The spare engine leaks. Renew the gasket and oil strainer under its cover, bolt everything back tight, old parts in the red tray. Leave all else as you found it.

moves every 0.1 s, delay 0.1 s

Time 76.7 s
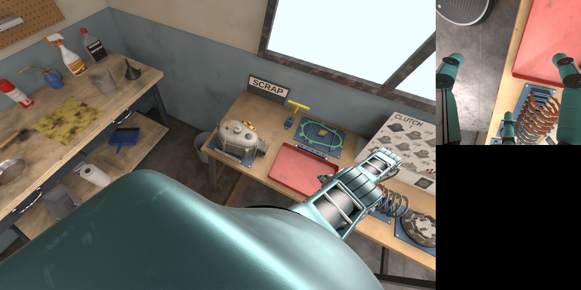C559 R615685297500600500573500569148t500416653i573542653m427542653e574604279

hold
Rt500506500i495497500m505497500
R500499500t500512500i490494500m510494500
R500498500i490494500m510494500
Rt500509500i491495500m509495500
Rt500506500i491495500m509495500
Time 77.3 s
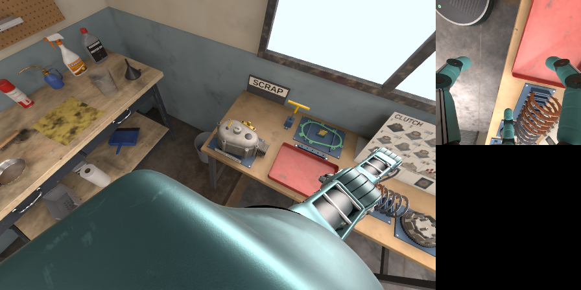C559 R615685297500600500573500569128t500427653i563536653m437536653e574604279

R500500500t500505500i491495500m509495500
Rt500505500i491495500m509495500
Rt500507500i491495500m509495500
Rt500508500i490495500m510495500
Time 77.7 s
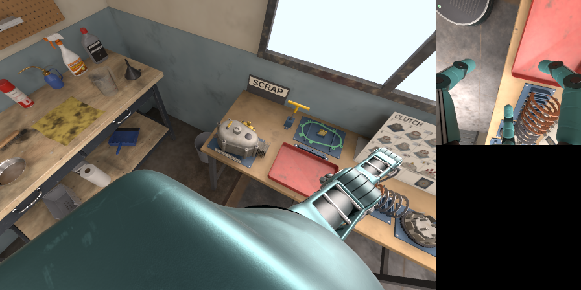C559 R615685297500600500573500569108t500434653i553530653m447530653e574604279

Rt500508500i490494500m510494500
Rt500508500i490494500m510494500
Rt500508500i490494500m510494500
Rt500508500i490494500m510494500
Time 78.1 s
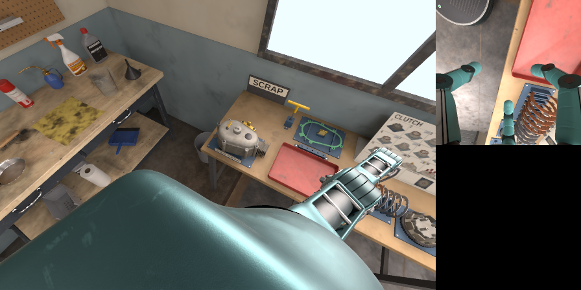C559 R615685297500600500573500569084t500444653i541524653m459524653e574604279

Rt500508500i489494500m511494500
Rt500511500i489494500m511494500
Rt500512500i489494500m511494500
Rt500512500i495497500m505497500
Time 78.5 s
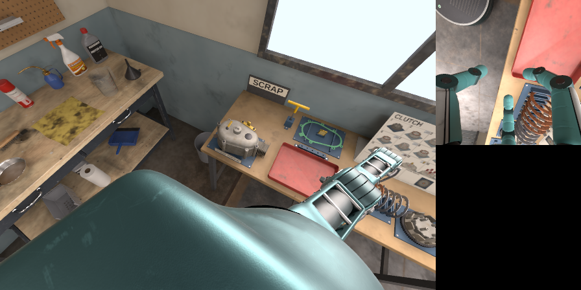C559 R615685297500600500573500569058t500455653i529517653m471517653e574604279

Rt500513500i496498500m504498500
Rt500504499i497498499m503498499
Rt500511496i484491493m516491493
Rt500504500i499499500m501499500
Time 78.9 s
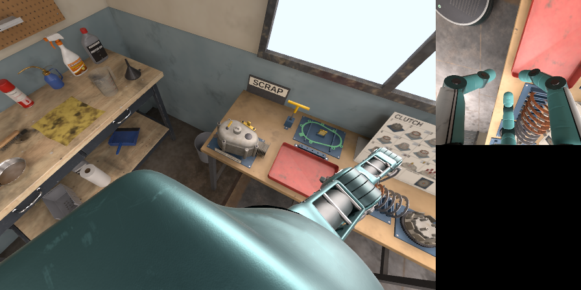C559 R615685297500600500573500569042t500467652i524514653m476514653e574604279

R502499499499502499500t500507499i493496498m507496498
R506498498497506496500t500514495i486492492m514492492
R510497496495510492500t500499500i504502501m496502501
R513496494493513490500t500497502i509505503m491505503
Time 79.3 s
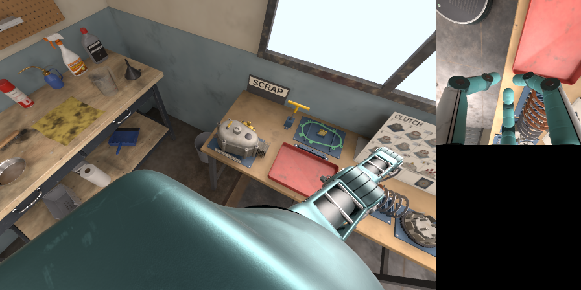C559 R617684297504600497576499565014t500479649i511506647m489506647e575603279

R515494492491517487500
R518490492490521484500
R517491491489524483500
R516488492490526482500
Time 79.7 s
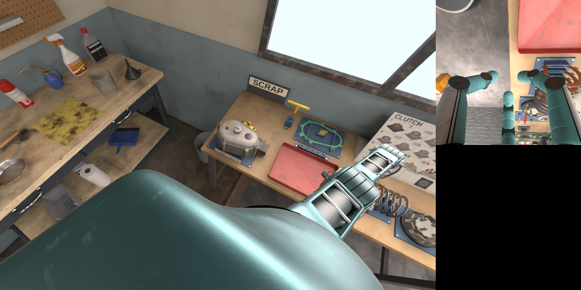C559 R624681293520596481590490543037t500473652i523513652m477513652e574604280

R513488495492527483500
R509490498495527483500
R506490503498527485500
R501495507501525487500
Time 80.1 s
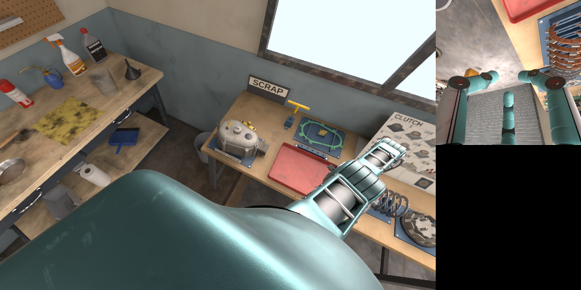C559 R629677291531587461595470509037t500473653i523514652m477514652e575600282

R499496511504521489500
R495500512505517492500
R495500511505512495500
R496500509505507497500
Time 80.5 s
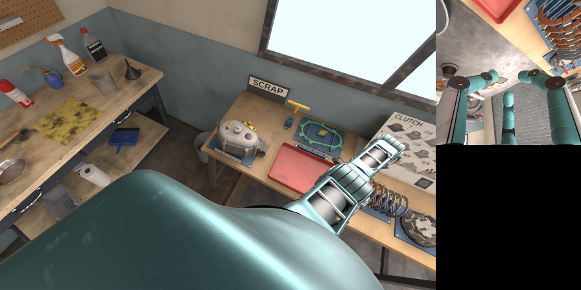C559 R628675295531584456588457480038t500473653i523514652m477514652e572605282

R496501509506505498500
R494501511507506498500
R489500516510508497500
R482499522514509497500
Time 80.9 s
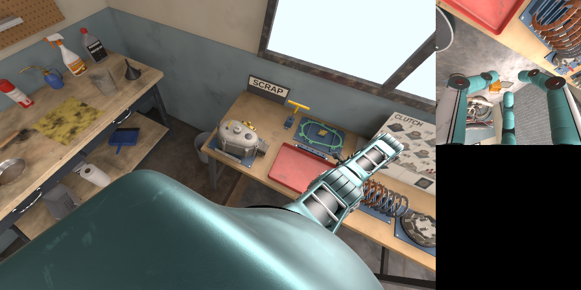C559 R626675299530587461584457468038t500473653i523514652m477514652e569610281

R478497522516509497500
R477496519516508498500
R480495514513506499500
R485495510509504499500
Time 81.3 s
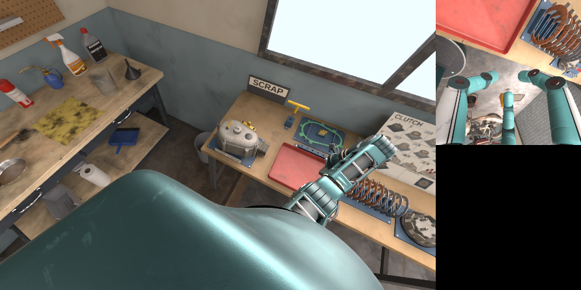C559 R617674309530593477578463449038t500473653i523514652m477514652e561622277

R489496507507504499500
R489497506506504500500
R486495506507507501500
R481493508509510501500
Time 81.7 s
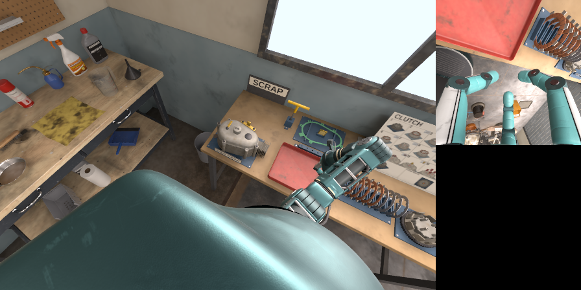C559 R612673312529594485574468441038t500473653i523514652m477514652e556628274

R477492509511515503500
R474491509511521506500
R475491510510525509500
R478492511508526511500
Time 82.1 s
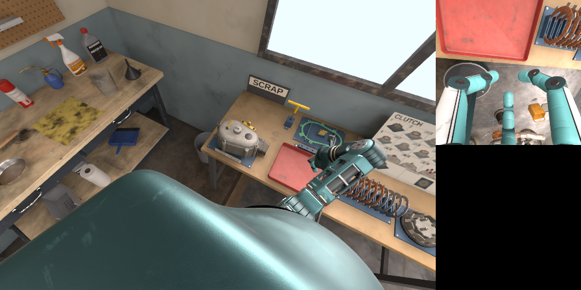C559 R602669316521597493558482420038t500473653i523514652m477514652e550633271

R482494511507524511500
R486495510505521510500
R489496508504516509500
R492497506503512507500
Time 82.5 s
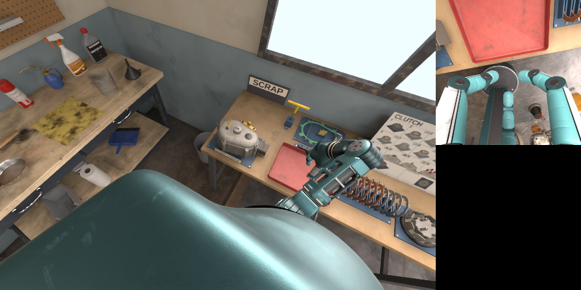C559 R594667321505600498530496405038t500473653i523514652m477514652e548635270

R495499503502507504500
hold
R500500500
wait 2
B504500505
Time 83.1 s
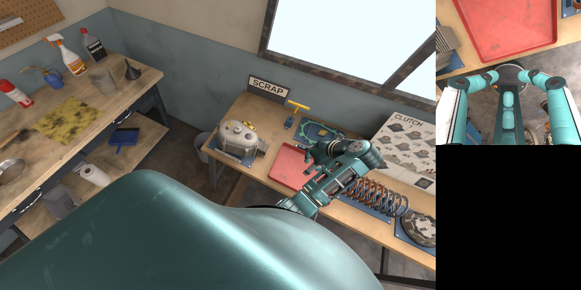C559 R593666322500600500522500403038t500473653i523514652m477514652e547635270

B513500518
R500500501 B527501535
B539502552
R503503506 B549503563
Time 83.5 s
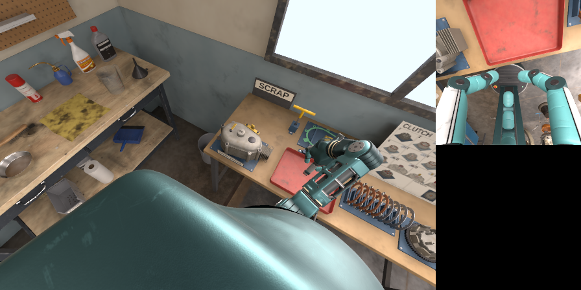C559 R593665323500600501522501403038t500473653i523514652m477514652e548635269

B553503568
R500501504 B554503569
B551503566
B544503558
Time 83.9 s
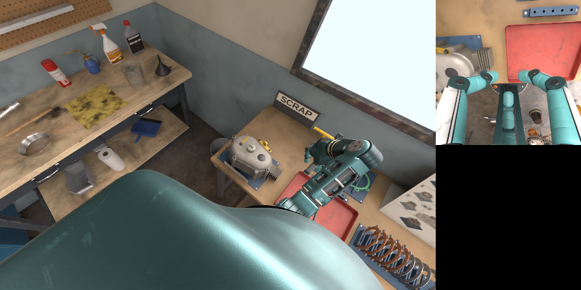C559 R592666322500600500522500403038t500473653i523514652m477514652e545635266

B533502544
R499499497 B520501526
B510501508
R499498495 B512500497
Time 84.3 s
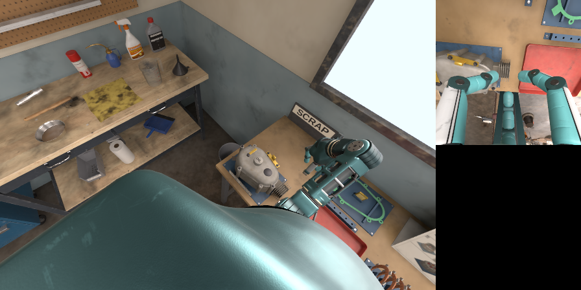C559 R592666321500600499522500403038t500473653i523514652m477514652e546635268

B524500490
B540500484
B552499480
B558499477
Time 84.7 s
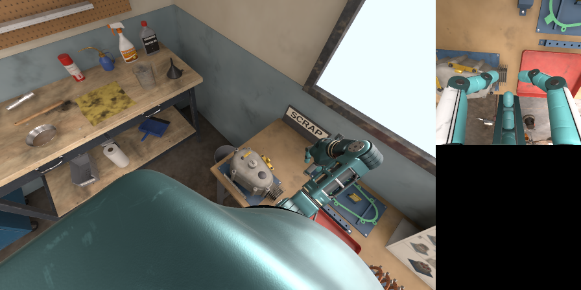C559 R594665323501600501522501403038t500473653i523514652m477514652e548636271

R505503503 B559499478
B555499480
R497497495 B546499482
B532500488
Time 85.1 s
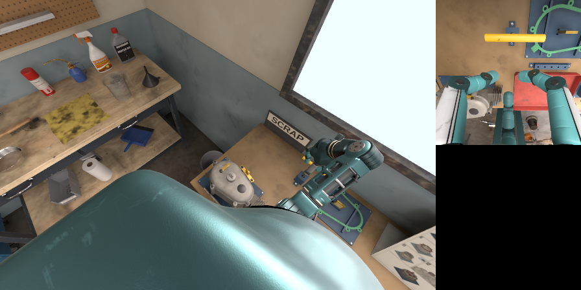C559 R592667321500600500522500403038t500473653i523514652m477514652e544635267

B516500495
hold
hold
R497498498
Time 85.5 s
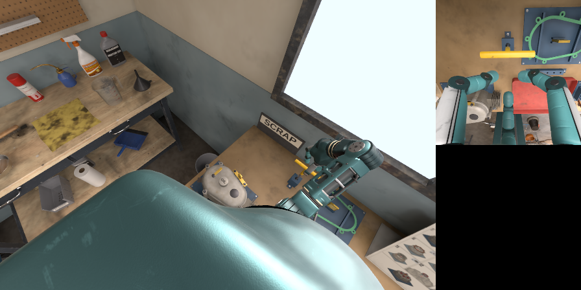C559 R592666321500600500522500403038t500473653i523514652m477514652e547635269

hold
hold
hold
hold
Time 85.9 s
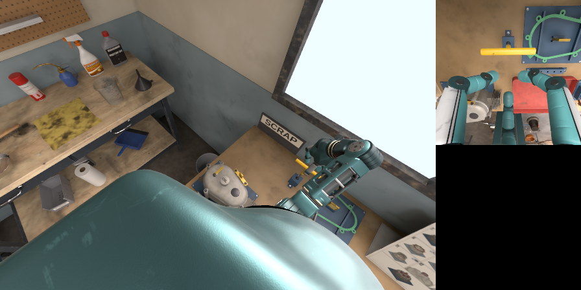C559 R593666322500600500522500403038t500473653i523514652m477514652e547635270

hold
hold
hold
hold
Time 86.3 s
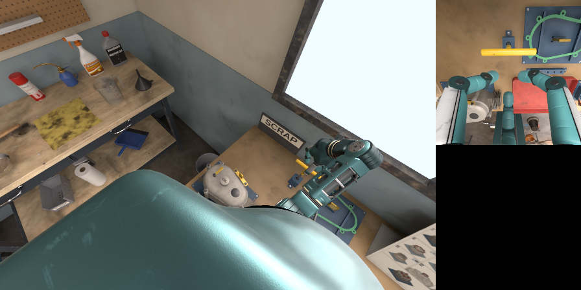C559 R593666322500600500522500403038t500473653i523514652m477514652e548635270

hold
hold
hold
hold
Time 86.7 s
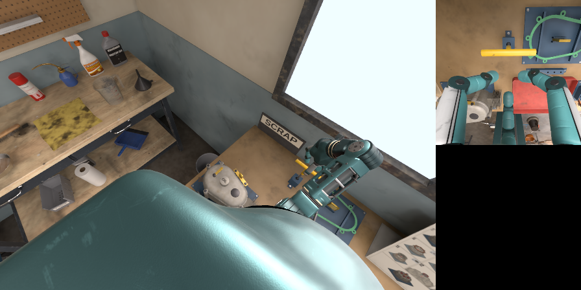C559 R593666322500600500522500403038t500473653i523514652m477514652e547635270

R505508504
R511517510
R517526516500499500500
R520532518
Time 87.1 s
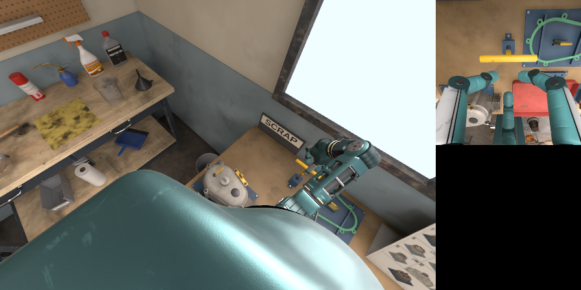C559 R596671325500600500522500403038t500473653i523514652m476514652e549634271

R515536513501499499500
R507536506t500503500i498499500m502499500
R500536500t500505500i493496500m507496500
R498534498t500505500i496498500m504498500
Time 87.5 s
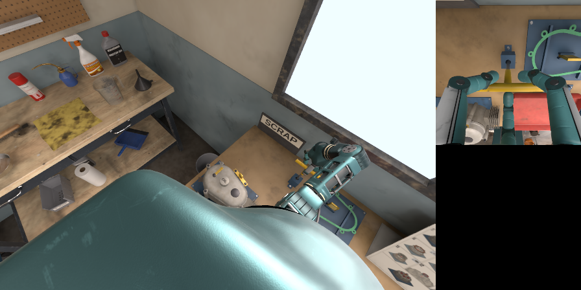C559 R601686329500600500524500403036t500474652i523513652m477513652e551631273

R497530497t500505500i496498500m504498500
R498523498t500505500i496498500m504498500
R498513499t500503498i496497498m504497498
Rt500513494i482490491m518490491
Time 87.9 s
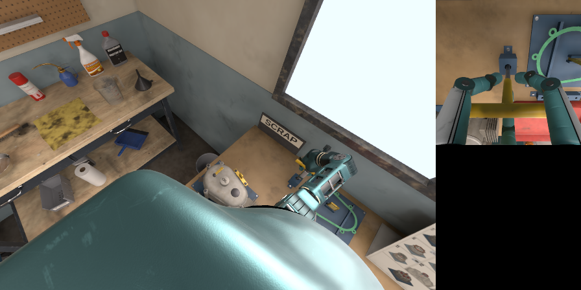C559 R600697328500600501524500403023t500480652i518510652m482510652e550632272

Rt500502499i497499499m503499499
R500499500t500509497i489494495m511494495
Rt500519490i478488485m522487485
Rt500529481i467481470m533481470
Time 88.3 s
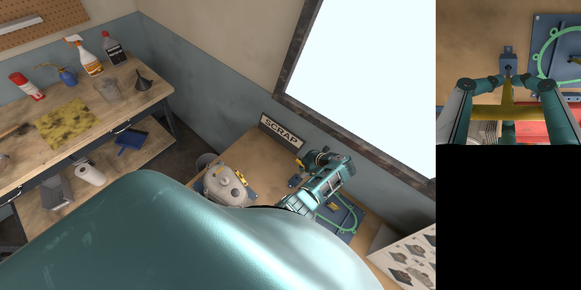C559 R600697328500600501524501403010t500485650i511506650m489506650e550633272

hold
Ri469482472m531482472
Ri470483473
R500499500499500500500
hold
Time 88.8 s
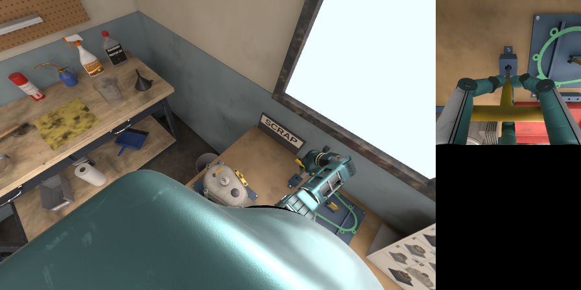C559 R600697328500600501524501403007t500486650i509505649m490506649e550633272

hold
hold
R500489500
R500479500
R500469500
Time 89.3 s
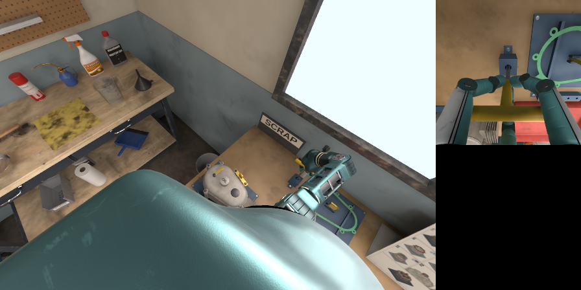C559 R600696328500600500524500403007t500486650i509505649m490506649e550633272

R500464500
R501460500
R500460500
R500461500
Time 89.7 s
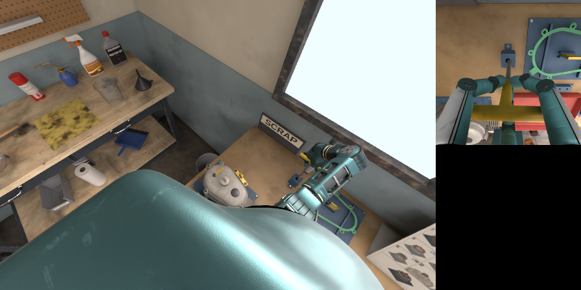C559 R600682328501600500524500403007t500486650i509505649m490506649e551632273

R500461500
R500462500
R500463500
R500470500
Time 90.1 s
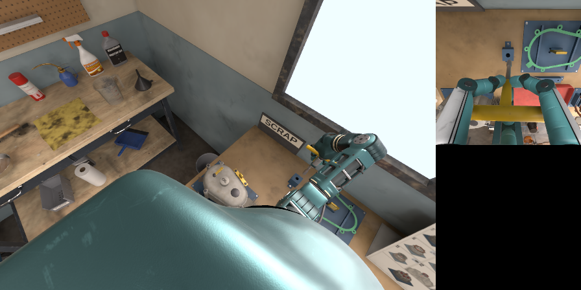C559 R600666328501600500524500403007t500486650i509505649m490506649e553630274

R500477500
R499489500
R500496500
Rt500528481m530481473
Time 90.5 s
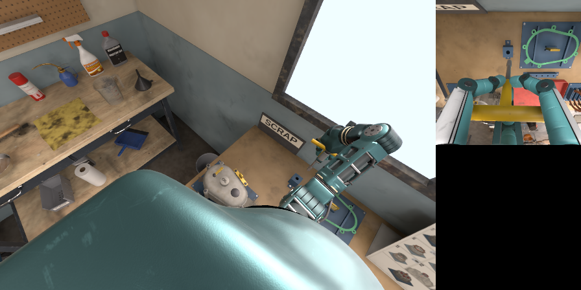C559 R600656328501600500524500403007t500486650i509505649m490506649e555627276

R500499500i471482474m530481473
Ri471482474m530481473 B499500500
Ri471482473m530481472 B493500500
Rt500528480i471482473m530481472 B481500500
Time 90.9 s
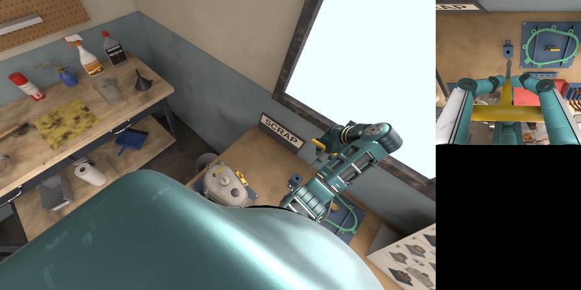C559 R600656328500600500524500403007t500486650i509505649m490506649e555627276

Ri471482474m530481473 B467500501
Ri471482474m530481473 B454500501
Ri471482474m530481473 B444500502
Ri471482474m530481473 B438500501
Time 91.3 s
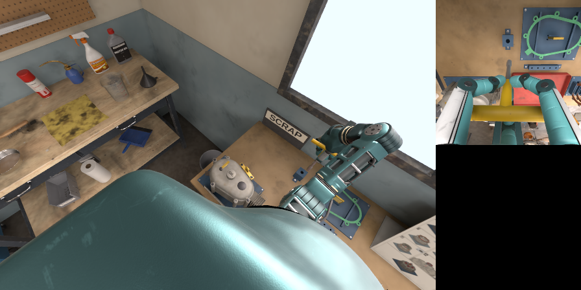C559 R599657328500600500524500403007t500486650i509505649m490506649e556627277

Ri471482474m530481473 B436500501
Ri471482474m530481473 B437500501
Ri471482474m530481473 B441500501
Ri471482474m530481473 B448500500
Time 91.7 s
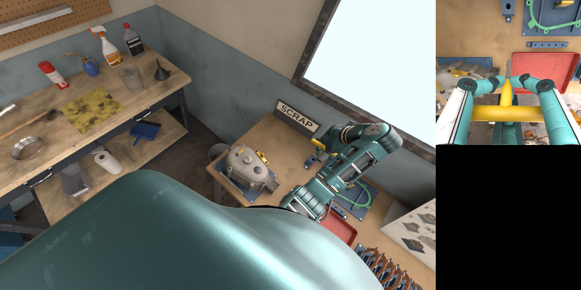C559 R600656328500600500524500403007t500486650i509505649m490506649e558627279

Ri471482474m530481473 B459500500
Ri471482474m530481473 B472500500
Ri471482474m530481473 B486500500
Ri471482474m529481473
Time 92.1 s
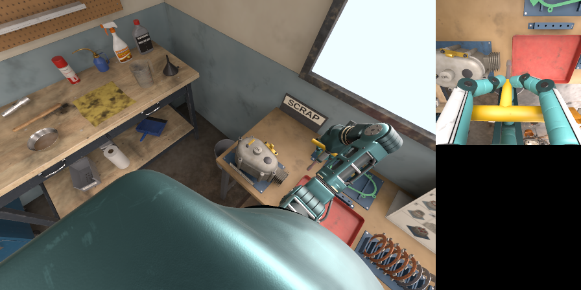C559 R600656329501600500524500403007t500486650i509505649m490506649e558627278

Ri471482474m529481473
Ri471482474m529480473
Ri471482474m529480473
Ri471482474m529480473
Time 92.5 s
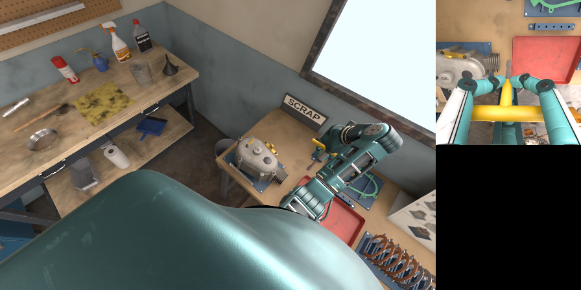C559 R599657328500600500524500403007t500486650i509505649m490506649e554627275

Ri471482474m529480473
Ri471482474m529480473
Ri472482474m529480473
Ri472482474m529480473
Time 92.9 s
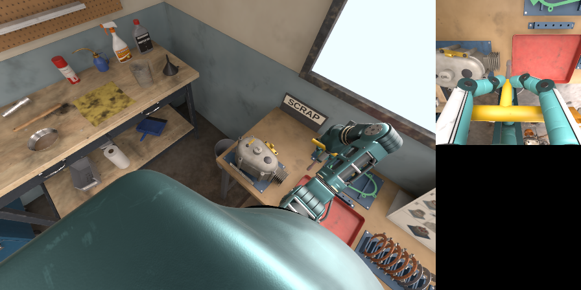C559 R600656328500600500524500403007t500486650i509505649m490506649e556627277

Ri472482474m529480473
R497499501i472481474m529480473
R491498507i472481474m529480473
R484499516i472481474m529480473
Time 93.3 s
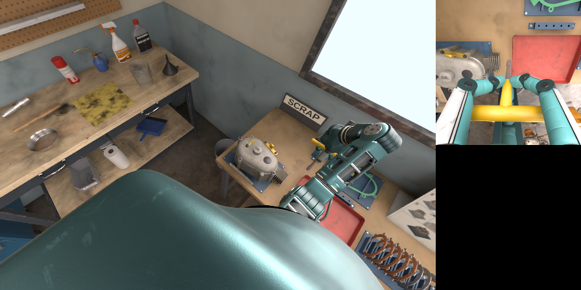C559 R599656329500600500524500403007t500486650i509505649m490506649e555627276

R476500525i472481474m529480473
R470500532i472481474m529480473
R466499536i472481474m529480473
R465499536i472481474m529480473
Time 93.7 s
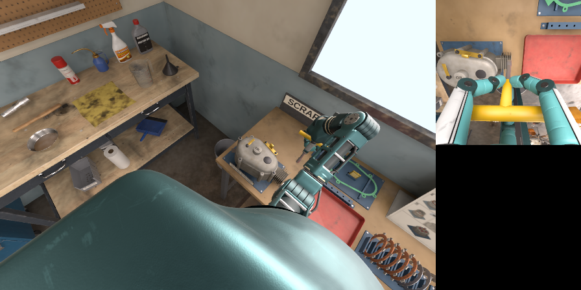C559 R589656340500600500524500403007t500486650i509505649m490506649e551628281

R466499534i472481474m529480473
R471499530i472481474m529480473
R479502523i472481474m529480473
R486503515i472481475m529480473
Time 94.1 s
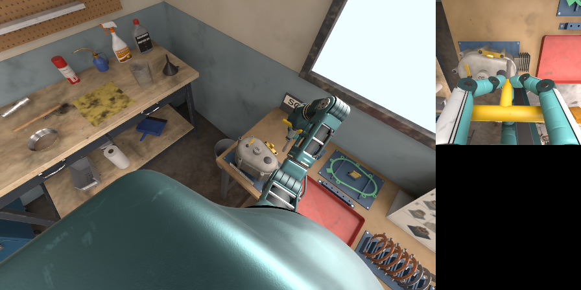C559 R576656354500600500524499403007t500486650i509505649m490506649e544627288

R493502507i472481475m529480473
Ri472481475m529480473
Ri472481475m529480473
Ri472481475m529480473
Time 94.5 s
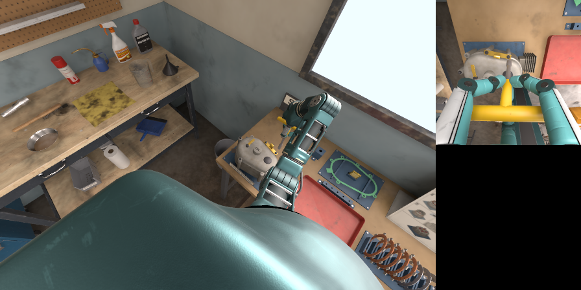C559 R573658356500600500524500403007t500486650i509505649m490506649e542626290

Ri472481475m529480473
Rt500528480i472481475m529480473
R500504499501501500500i472481474m529480473
R500510499501502501500i472481474m529479473
R501515498501502501500i472481475m529479473
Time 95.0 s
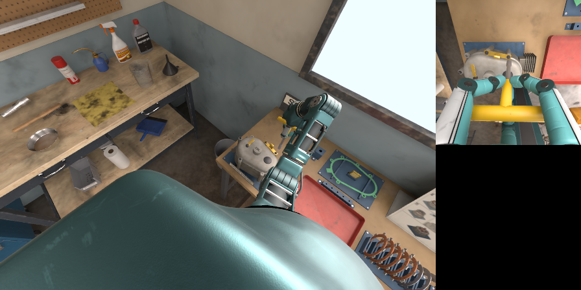C559 R573658356500600500523500403007t500486650i509505649m490506649e542627290

R501518498502503501500i472481475m529479473
R501517499i472481475m528479473
R500514499501502500500i472481474m528479473
R500508500501501500500i472481474m528479473
